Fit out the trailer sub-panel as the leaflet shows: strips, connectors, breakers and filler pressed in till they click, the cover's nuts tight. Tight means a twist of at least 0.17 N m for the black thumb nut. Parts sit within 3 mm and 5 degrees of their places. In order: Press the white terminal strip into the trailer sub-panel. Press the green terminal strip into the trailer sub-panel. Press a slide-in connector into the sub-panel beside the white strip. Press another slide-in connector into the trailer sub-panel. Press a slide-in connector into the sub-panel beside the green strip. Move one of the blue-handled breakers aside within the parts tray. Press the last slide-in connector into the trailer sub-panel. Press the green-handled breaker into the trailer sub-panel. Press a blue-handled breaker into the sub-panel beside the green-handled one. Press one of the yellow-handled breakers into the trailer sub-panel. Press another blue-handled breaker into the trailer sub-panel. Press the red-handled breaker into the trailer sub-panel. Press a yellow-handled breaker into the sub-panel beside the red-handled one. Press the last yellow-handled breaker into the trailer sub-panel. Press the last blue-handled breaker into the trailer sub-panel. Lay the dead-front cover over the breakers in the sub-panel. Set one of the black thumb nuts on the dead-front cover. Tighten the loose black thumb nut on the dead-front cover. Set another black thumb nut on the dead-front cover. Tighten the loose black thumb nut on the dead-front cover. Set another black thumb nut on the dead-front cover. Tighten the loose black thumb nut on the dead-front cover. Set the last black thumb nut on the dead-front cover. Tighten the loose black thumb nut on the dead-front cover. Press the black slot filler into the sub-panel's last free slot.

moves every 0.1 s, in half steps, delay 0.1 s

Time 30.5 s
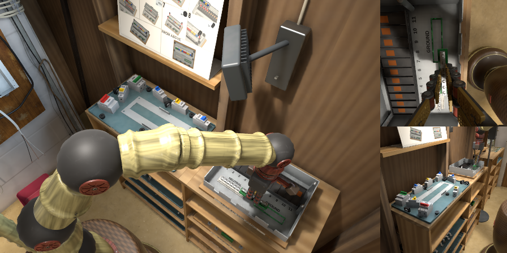C553 R555709336499600501440501420009e462603308

R550520476498502499500
R532520485
R518518491
R504508496499500497500
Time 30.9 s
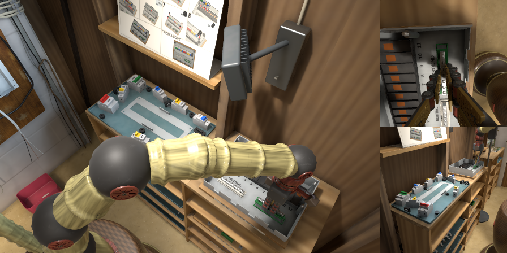C553 R564713332499600501438500421009e469607308

hold
hold
hold
hold
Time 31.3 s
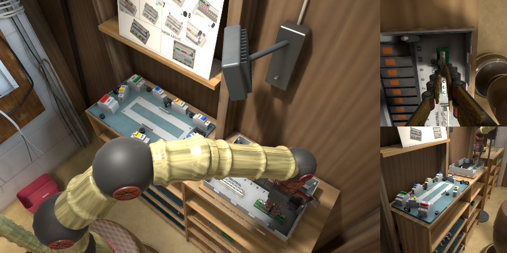C553 R565715331500600500438500421009e469607308

hold
hold
R496496500
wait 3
R496502500
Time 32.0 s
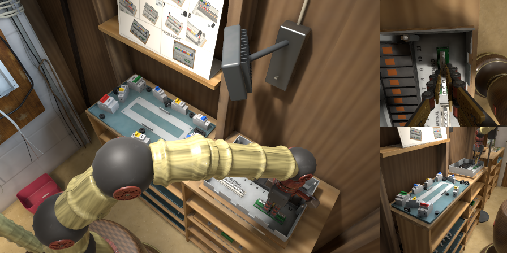C553 R565715331500600500438500421009e469607308

R496508500
R496508500
R497504501
R498504499
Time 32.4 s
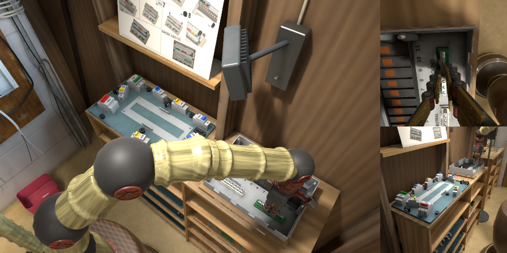C553 R564717331500600500438500421009e470608308

R498504499
R498504499
R498504499
R496510500
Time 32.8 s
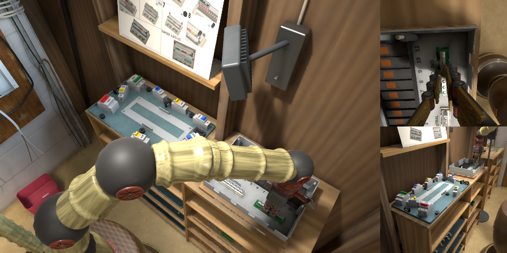C553 R565718331500600500438500421009e470608308

R496516500
R496524498
R496528498
R496530498
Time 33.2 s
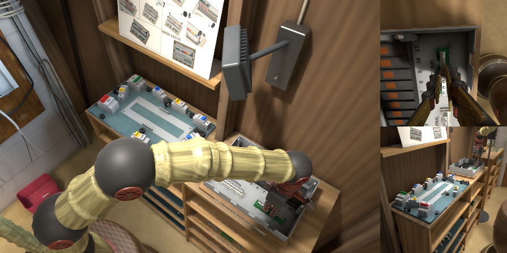C553 R565719331501600501438501421009e471608308

R498526499
R498518499
R496508498
R496498498
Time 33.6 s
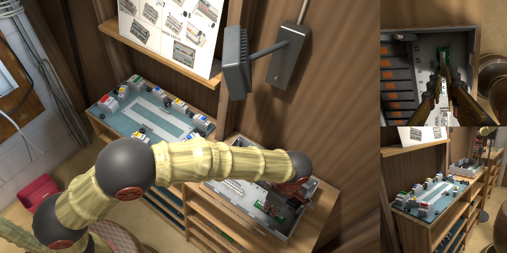C553 R565719331501600500438501421009e471609309

R496488498
hold
hold
R496488498502500501526
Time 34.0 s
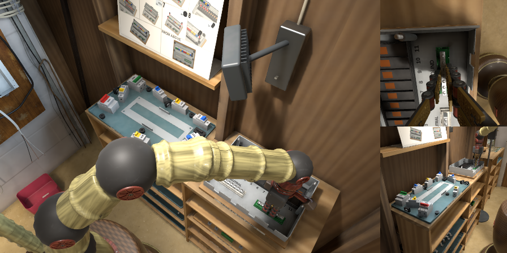C553 R565719331500600500438500421009e470608308

hold
hold
hold
hold
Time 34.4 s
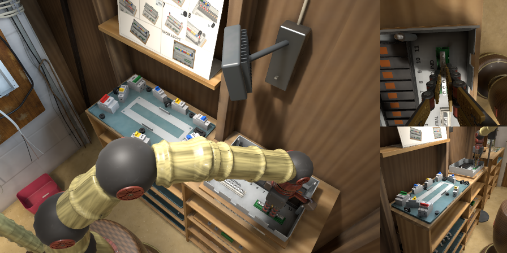C553 R565719331500600501438501421009e470608308

hold
hold
R499500502
hold
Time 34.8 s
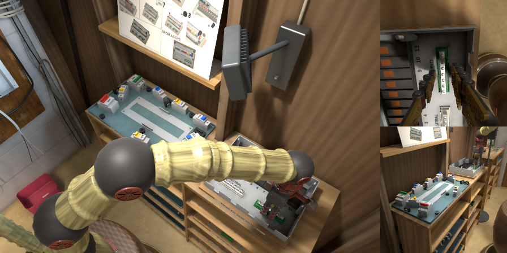C553 R565718331500600501438501421035e470608308

hold
R496494498
R498480499
R496466500500502500500
R482456509500508500500
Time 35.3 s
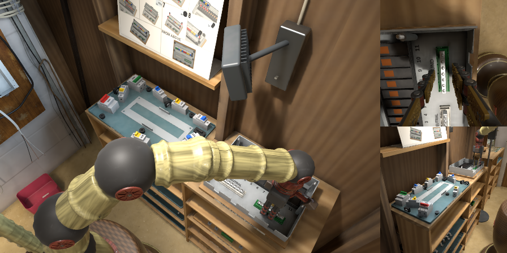C553 R565715331500600501438501421035e469607308

R464456518500516500500
R446464527498526499500
R435476532500532500500
R430484536500534500500
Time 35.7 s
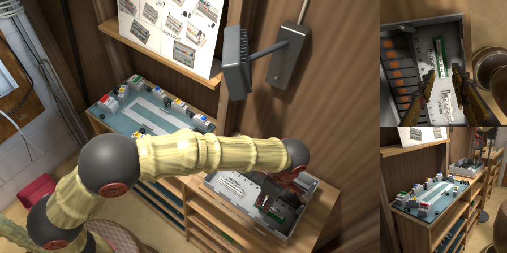C553 R556708336500600500427500431035e459602308

R430486536500536500500
R427486537502536501500
R427488537501536503500
R427490537501536503500
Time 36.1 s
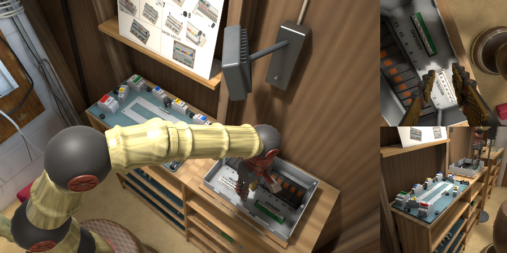C553 R541705344501600501412501453035e448598308

R427492537501536503500
R427490537502536501500
R427490537502536501500
R427490537502534501500
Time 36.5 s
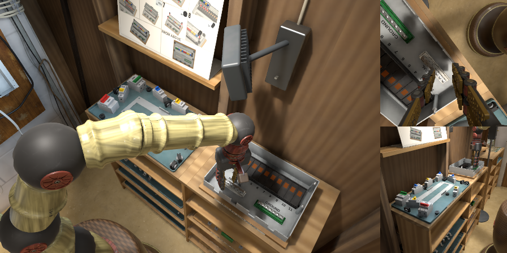C553 R528704352501600500403501476035e440596307

R430490536501534503500
R430492536501536503500
R429492538501536503500
R429492538502536501500
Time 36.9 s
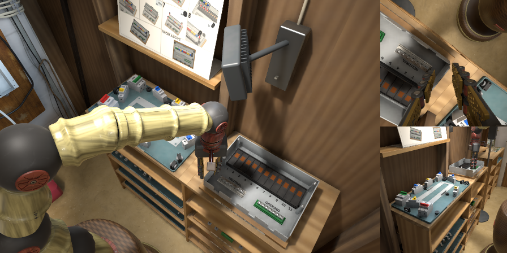C553 R510703361500600500400500506035e429594305

R431492539502536501500
R432496537501536503500
R435496536501534503500
R439498532501530503500
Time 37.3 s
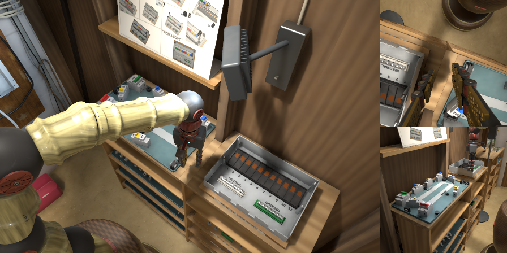C553 R496702370501600500406500533035e424594303

R446500527501526503500
R457504523501522503500
R466506519502518501500
R477512511502512501500
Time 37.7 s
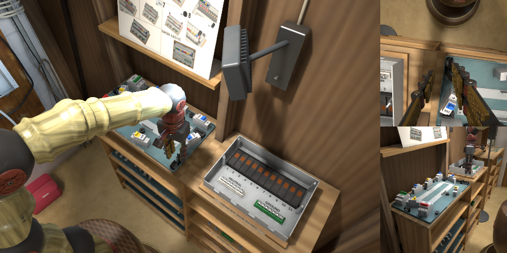C553 R485703376500600500413500550035e422593302

R487514504501508503500
R496508500
R500500500500500500500
hold
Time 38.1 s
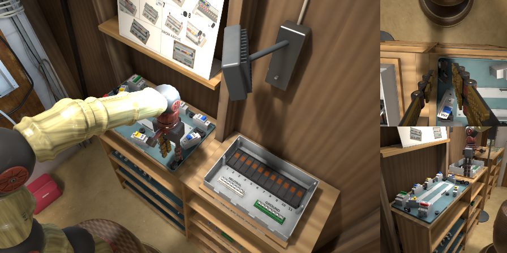C553 R482706377499600500416500554035e422594303

hold
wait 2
R502498496
hold
R502498496
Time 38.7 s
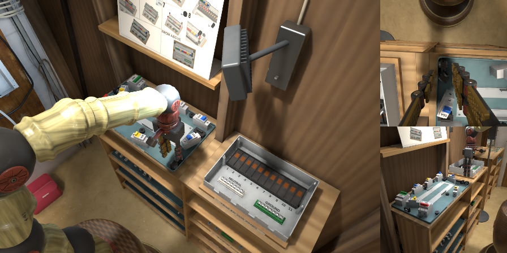C553 R482706377500600500416500554035e422594303

hold
hold
hold
R499510497
R499526497500502500500
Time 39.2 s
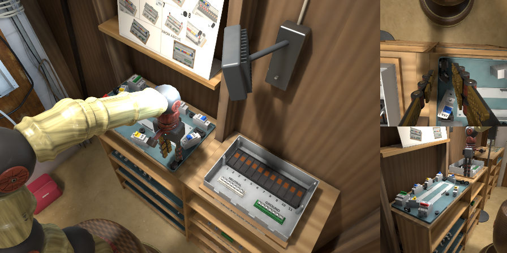C553 R483706377500600500416500554035e422594303

R499540497
R499544497503502499500
R499544497
R499538497
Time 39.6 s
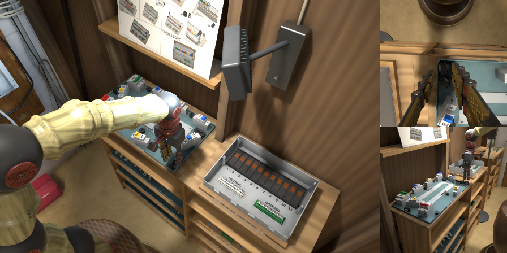C553 R482714377500600500417500555035e424595305

R499528497500500500500
R501518498
hold
R499500497
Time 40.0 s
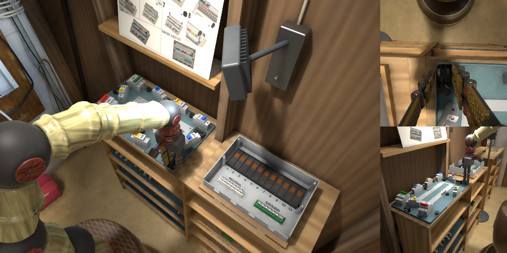C553 R482721377500600500417500555035e426596308

hold
hold
R501496498500500500465
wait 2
R499498497
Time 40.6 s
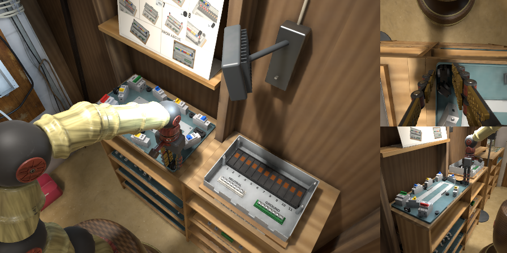C553 R482721377500600500417500555035e426596308

hold
hold
hold
hold
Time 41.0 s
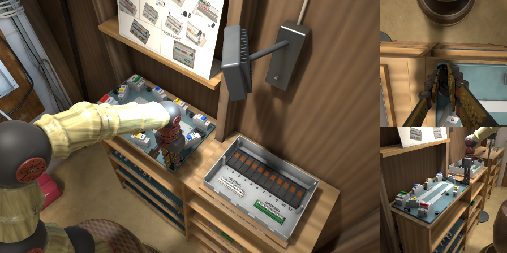C553 R482721377500600500417500555014e426596308

hold
hold
R501494498
R501484498
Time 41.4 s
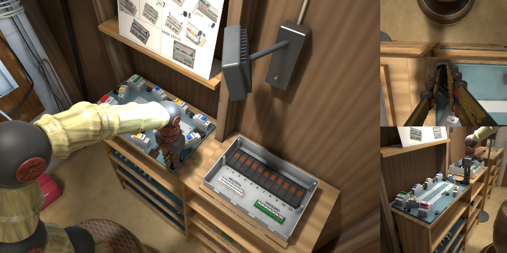C553 R482721377500600500417500555013e426596308

R502470496500498500500
R509462491500490500500
R515462488500482500500
R521466481500476500500
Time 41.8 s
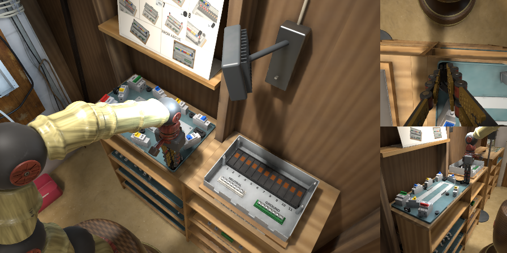C553 R484715376500600500414500551013e425595305

R526470480500472500500
R528472476500468500500
R531474473498464499500
R530474472498464499500
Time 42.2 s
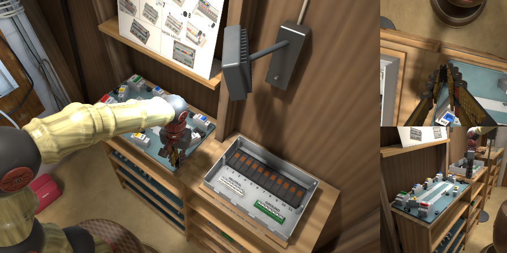C553 R489709372500600501405499530013e424594303

R531476475499464497500
R531478473501464498500
R530478472500464500500
R531478473498464499500
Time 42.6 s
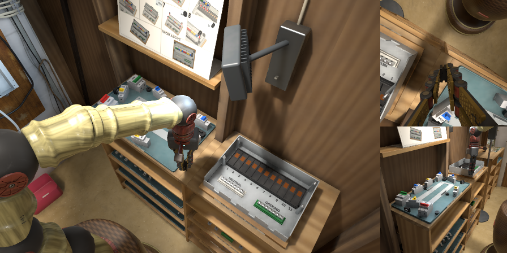C553 R496705366500600501400500503013e424594302

R531480473498464499500
R531484473498464499500
R531486473501464498500
R531486473501464498500
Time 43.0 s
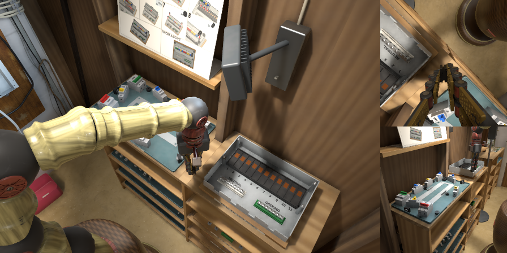C553 R503701361500600501403500476013e425593302

R531488475498464499500
R533492474498464499500
R535496475498464499500
R533500474500464500500
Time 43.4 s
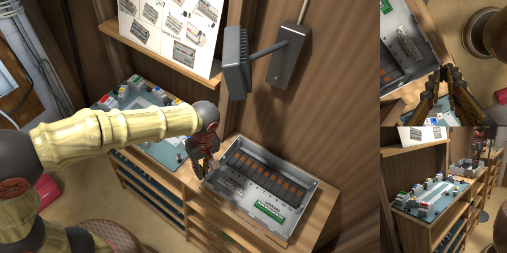C553 R509700356500600501412500453013e427594302

R532502476498466499500
R531504480499468497500
R527506482499472497500
R521510486500478500500
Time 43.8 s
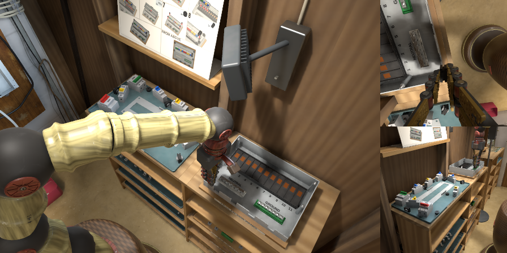C553 R517701351500600501427500432013e431594303

R517510488500482500500
R512514490500486500500
R507514495
R502510496501498498500
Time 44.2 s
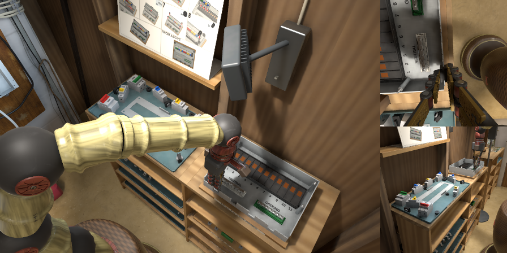C553 R521704349499600501438500422013e435595305

hold
R496496498
hold
hold
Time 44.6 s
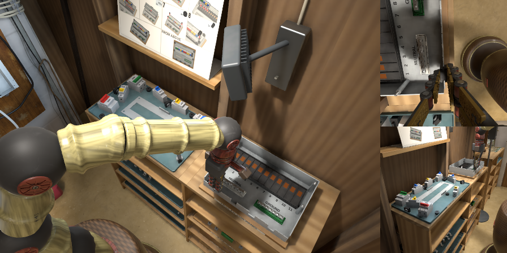C553 R521705349500600501438501422013e435595304

hold
hold
R496498500
hold
hold
